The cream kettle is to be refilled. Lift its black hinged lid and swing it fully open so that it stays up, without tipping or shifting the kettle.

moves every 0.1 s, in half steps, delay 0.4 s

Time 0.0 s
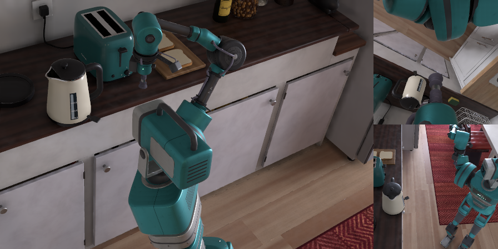C542 R495748560500600500482500402040e553732587

hold
R486506515502508501500e488502513
R464514535502522501500e469508532
R444520555503530502500e456512539
R431524566503532502500e456508529
R427526570505534504500e461498516
R426528572505536504500e463492510
R425530574505534504500e461492506
R425530574505534504500e452494507
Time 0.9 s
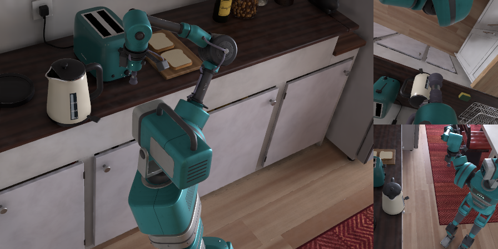C542 R484752571499600502463501407040e545734594

R426530572505534504500e444506518
R426530572505534504500e442506517
R425530574505536504500
R425528574505536506500
R426530572506534505500e432514511
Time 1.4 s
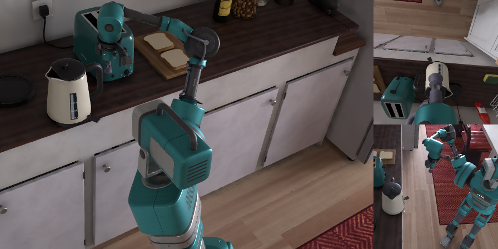C542 R463760591498600506435503424040e532733598

R426532572505534504500
R428532569504534505500
R433528562506534505500e429522502
R442526554505532504500e435528504
R453522542505526504500
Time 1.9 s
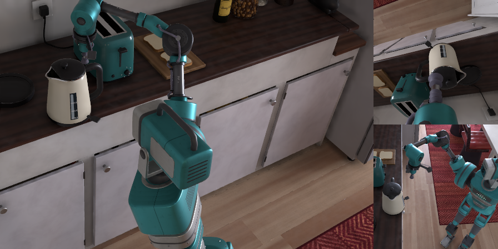C542 R443769612498599510413504450040e513736600

R471512526503518502500
R488504509
hold
R500500500
hold
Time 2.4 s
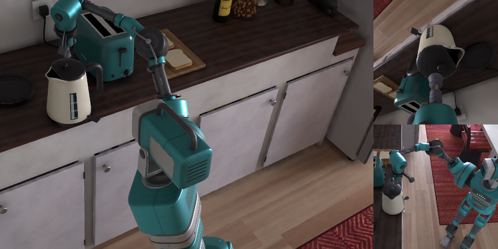C542 R430776625500599514403503475040e497741600

R501516498502498501500
R503540492500496503500
R506556489499494502500
R504560488500494500500
R503554490
R502542497
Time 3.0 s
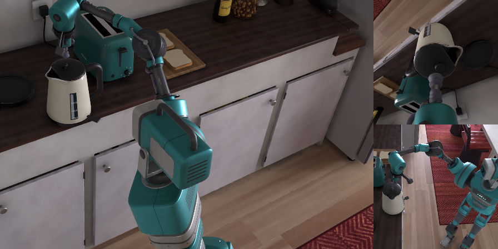C542 R429778625499599515403502475040e499742602

R502530501
R500520503500500500460
R499514502
R499508502
hold
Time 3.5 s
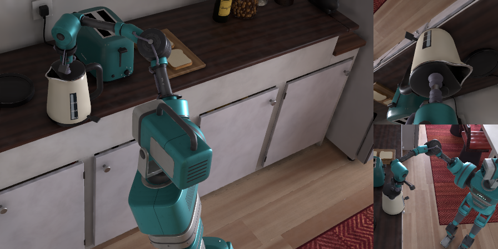C542 R430792623498599515404502472040e501745605

R500502500
hold
hold
R500496500496500505500
R500492500492500511500
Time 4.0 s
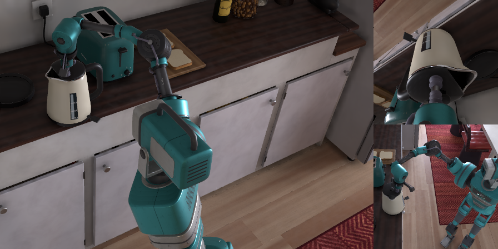C542 R430795623498599515404502472000e501745605

R502482501486500519500
R503476502480500527500
R505474504477500530500
R506474505477500530500
R508476506477500530500
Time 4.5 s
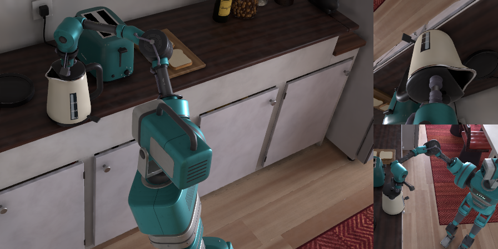C542 R430794623491599510404495472000e505747608

R510478507477500530500
R511478508476500529500
R511480508476500529500
R513482510476500529500
R514482511477500528500
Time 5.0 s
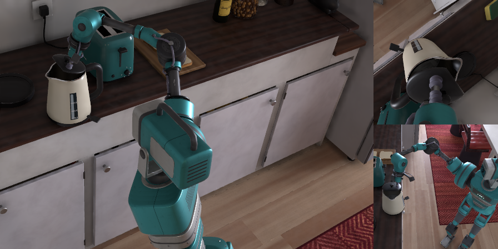C542 R432787625463592490411461476000e518757616

R515484514477500528500
R516484515476500529500
R516486515476500529500
R516488515476500529500
R518490516476500529500
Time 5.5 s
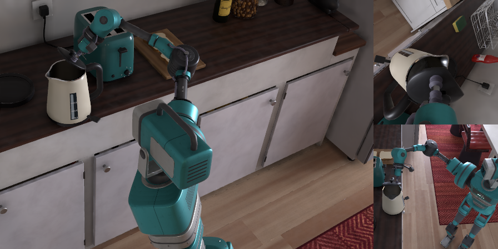C542 R436781627439573471427433487000e527774621

R518492516476500529500
R520494517476500529500
R518496516478500529500
R515498514482500524500
R510500510486500515500
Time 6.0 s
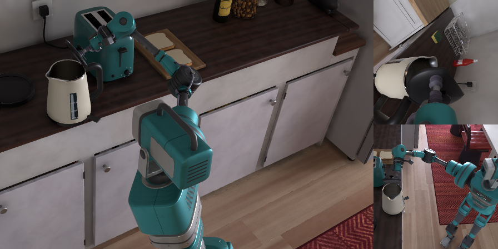C542 R441777631421544458449414504000e528797622

R504502505492500507500
R500502503
hold
hold
R499502502501500498530
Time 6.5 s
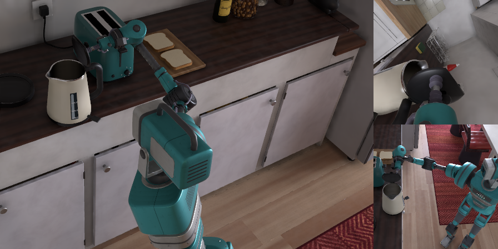C542 R445776634414519453469407519000e527810619

R500502503
R502500504
R504500505
R514494508
R526490515
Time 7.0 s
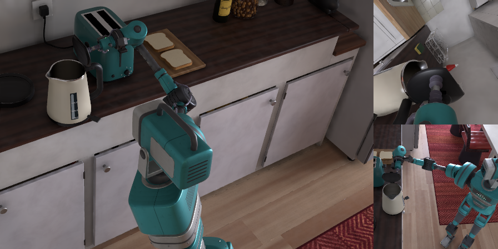C542 R445776634414519453469407519040e527810619

R542480524
R554468531
R560456533
R556452532
R542458524
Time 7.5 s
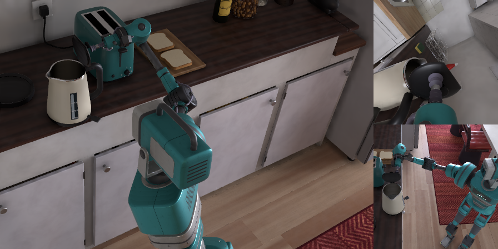C542 R451773638414519453469407519040e528809619

R528466516
R514482508
R504494501
hold
R500500500
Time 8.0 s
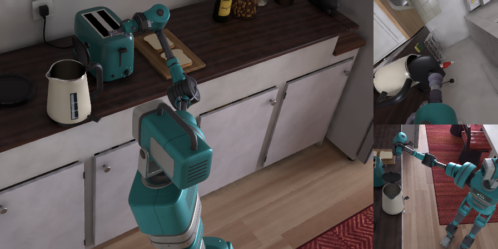C542 R464762645414519453469407519040e530800621

hold
hold
hold
hold
hold
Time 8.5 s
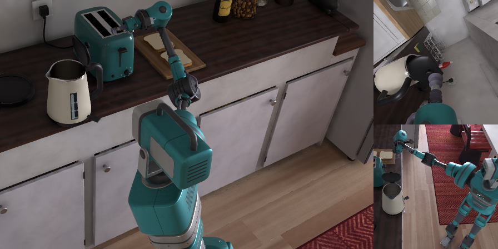C542 R465761645414519453469407519040e530800621

hold
hold
hold
hold
hold
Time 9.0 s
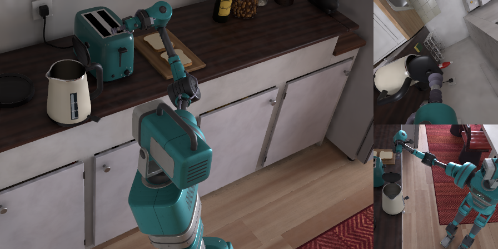C542 R465761645414519453469407519040e530800621

done
